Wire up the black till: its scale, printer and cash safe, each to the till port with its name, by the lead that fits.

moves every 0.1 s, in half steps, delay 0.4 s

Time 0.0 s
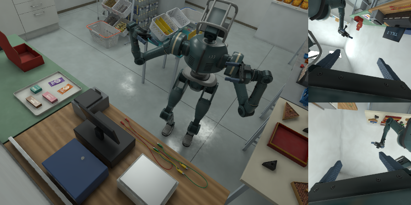C547 R513663523565508424569538562110e493731578 L619662470402506520481515403110e679734462

hold
R500496500 L500496500
R500486500e500486500 L500484500e500486500
R500470500e502470500 L500470500e500470502
R500458500e500458500 L500458500e500458502
R500450500e496450500 L500450500e502450496
R500448500e494448501 L500448500e501448494
R500454500e498454500 L500454500e500454498
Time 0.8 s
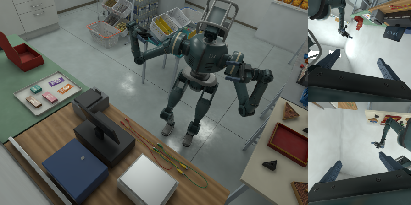C547 R513661523565508424569538562110e493730578 L619659470402506520481515403110e679732462

R500456500e500456500 L500456500e500456500
R500460500e502460500 L500460500e500460502
R500458500e500458500 L500460500e500460500
R500460500e500460500 L500460500e500460500
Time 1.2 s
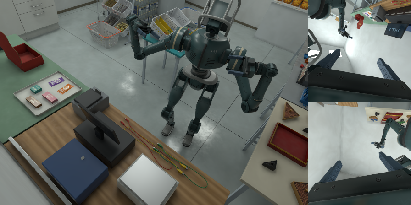C547 R513650523565508424569538562110e492719578 L619649470402506520481515403110e680722461

R500460500e500460500 L500460500e500460500
R500460500e502460500 L500460500e500460500
R500468500e504466500 L500468500e498468504
R500480500e508478499 L500480500e497480508
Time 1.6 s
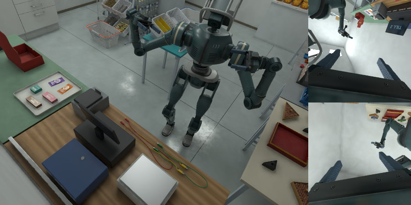C547 R513641523565508424569538562110e492710578 L619640470402507520481515403110e680712461

L500492500
hold
hold
hold
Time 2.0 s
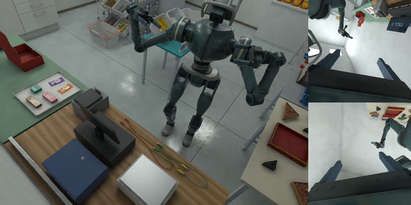C547 R513633523565508424569538562110e492702578 L619632470402506520481515403110e680704461

hold
L498490498505504505460
L493478495514512514460
L490458487528522531460
L489440477542530547460
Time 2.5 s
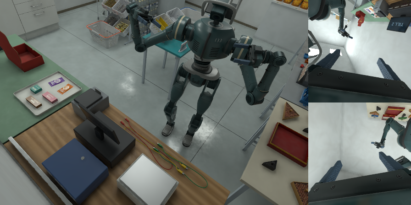C547 R513633523565508424569538562110e493701578 L619632470402506520481515403110e679703462

L495434460551532556460
L503436445557532557460e393540533
L514444430561528557500e396534541
L520456419561524555500e407528546
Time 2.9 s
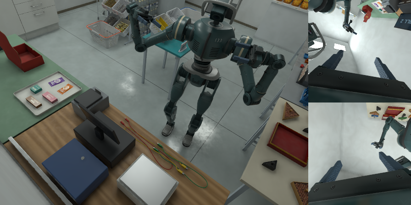C547 R513633523565508424569538562110e493701578 L618627469405492529470523407089e673706462

L529474406563522555500e414524551
L536490397565520553500e422520554
L543508390567516550500e430514555
L551524391564514547500e440510552
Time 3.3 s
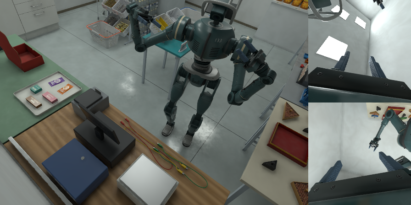C547 R513633523565508424569538562110e493701578 L618613458427441535437536431053e652714469

L557540392564512547500
L564554395562510547500e469512544
L571566405560506545500e488516538
L580576414558504545500
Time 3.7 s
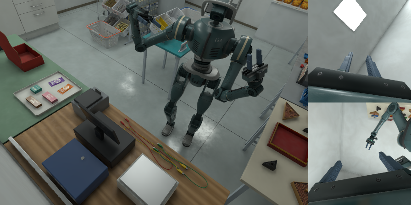C547 R513633523565508424569538562110e493701578 L626611436462408507414532460040e635718480

L588584427554504546500
L589588441552504544500
L581588456549504540500
L565584468545506535500
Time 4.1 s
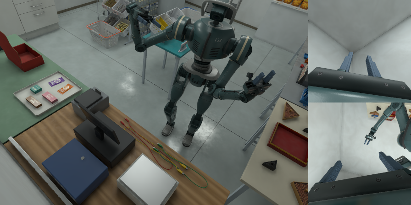C547 R513633523565508424569538562110e493701578 L640622413494407465403514479040e627721489

L533588474548512528500
L501594476553518520500
L472606481557524507500
L448612490558530497500
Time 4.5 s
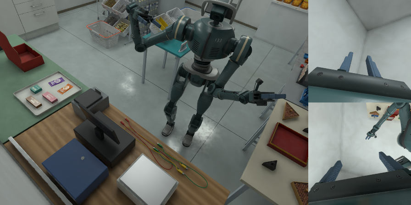C547 R513633523565508424569538562110e493701578 L658641400520430432402489483040e631726495

L432616504559534489500
L426616517559538485500
L426614535556540481500
L428614551553540475500
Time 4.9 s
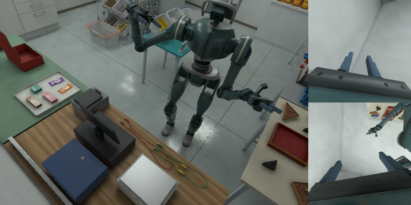C547 R513633523565508424569538562110e493701578 L660661395518463409403479489040e652733500

L431606565549542474500
L435602578549544474500e586472498
L443594592547546472500e588466493
L452588603543548471500
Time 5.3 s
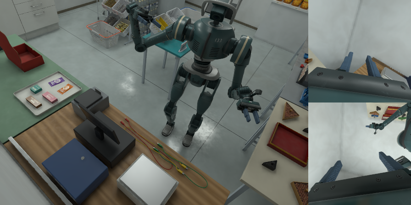C547 R513633523565508424569538562110e493701578 L644687399490505401401491509040e674734505

L459578612539552473500
L465566613537552475500
L474548600530544480500
L481532579523536487500
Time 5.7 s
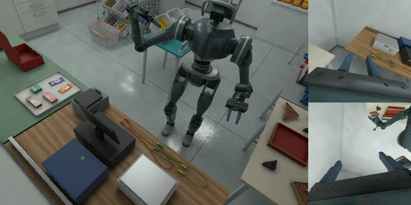C547 R513633523565508424569538562110e493701578 L630709415465544417408501539040e691729506

L488518550513524492500
L493508523506512497500
L497504508
L500500500502500500500
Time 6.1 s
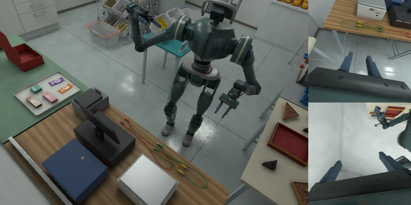C547 R513633523565508424569538562110e493701578 L622724439451570448429502570040e702723506

hold
hold
hold
R502498500
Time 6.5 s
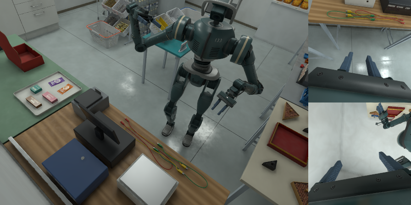C547 R513633523565508424569538562110e493701578 L621727446448575459437500578040e705721505

R506494499500498496500
R510490499497496490500e502504502
R514484496496492486500e502506504
R518480496496490480500e503504506
R522472495495488476500e505506505
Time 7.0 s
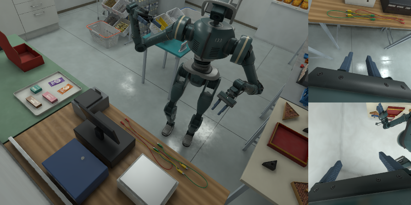C547 R513633523565508424569538562110e493701578 L621727446449575459437499578040e704721505

R524468495494486470500e507508505
R524464497494484465500e507512507
R520460498495482458500e507512509
R516456496498482452500e509512509
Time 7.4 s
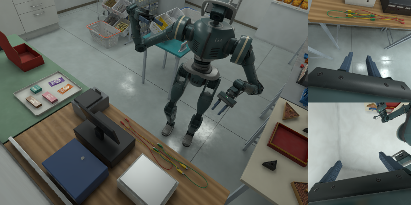C547 R516629522569499427569532565110e493701579 L621726446449575459437499578040e704721505

R507454495500480448500e509512509
R497454494501478441500e511514511
R487456490504478435500e512514513
R474460483509478428500e514514514
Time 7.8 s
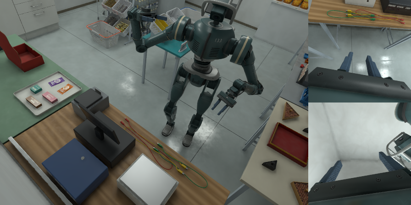C547 R521621521574478436567517572110e495703580 L621727446449575459437499578040e704721505

R459468477513476424500e514514514
R446482468517478421500e514514514
R434500456522480419500e514514516
R427520444526480416500e514514518
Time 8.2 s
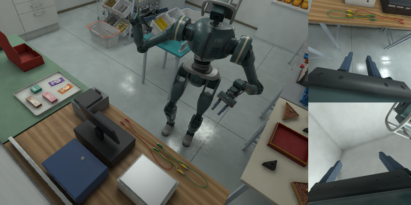C547 R521611520567448447556488582110e497706583 L621726446449575459437500578040e704721505

R424542437530482416500e514512518
R427568428534484415500
R432594424538486415500
R445616426542488416500e513510523
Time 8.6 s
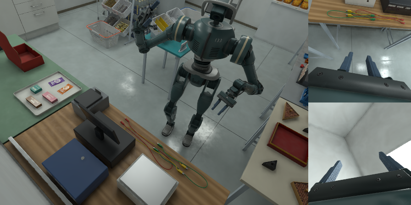C547 R510607513537424447522452585110e499709586 L621727446449575459437499578040e704721505

R457640429548490418500e513508523
R476656436551490421500e513508521
R494668448551492425500e515506520 L500500500
R512672464554494431500e513504521
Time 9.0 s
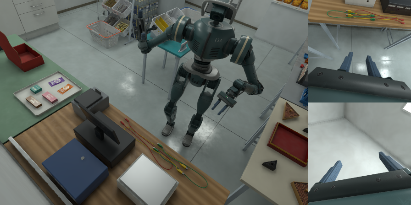C547 R495621497496429429473433569110e503712590 L621726446449575459437499578040e704721505

R528672480555494435500e512504519
R542664497553496443500e510504517
R552658510554496447500e508502517
R557644523550496452500e508502515
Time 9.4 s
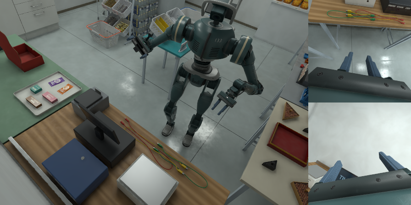C547 R489654483472471409430442541110e506714594 L621726446449575459437500578040e704721505

R560626533547496460500e508502515
R561608537544496466500e507500511
R557592539541496471500e505500509
R551576540535496474500e505500507
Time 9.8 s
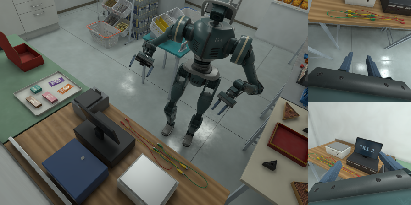C547 R498690482473522406407467518110e509715598 L621727446449575459437499578040e704721505

R543558537530496480500e503500508
R534542530522496485500e503500506
R523530521515498490500
R514518514509498495500
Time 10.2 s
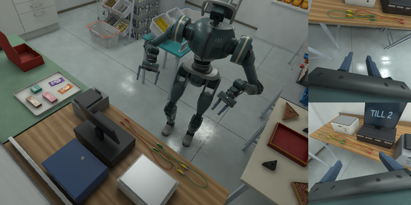C547 R510714490487557419401488508110e511716601 L621726446449575459437500578040e704721505

hold
R500500502502500500500
R500500500
hold
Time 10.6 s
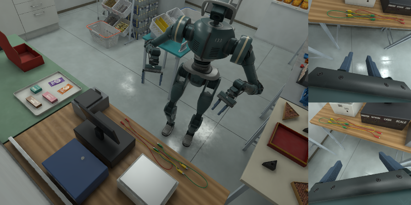C547 R518724497496572430400499505110e512716603 L621727446449575459437499578040e704721505

hold
B503498500
B510495500
B520490500
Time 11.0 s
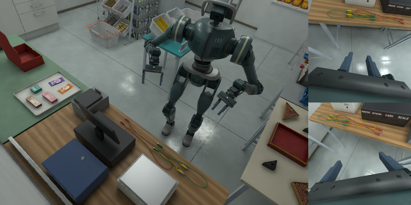C547 R519725498497573432400500504110e512715603 L621727446449575459437499578040e704721505

B529486500
B536482500
B543478500
B549475499
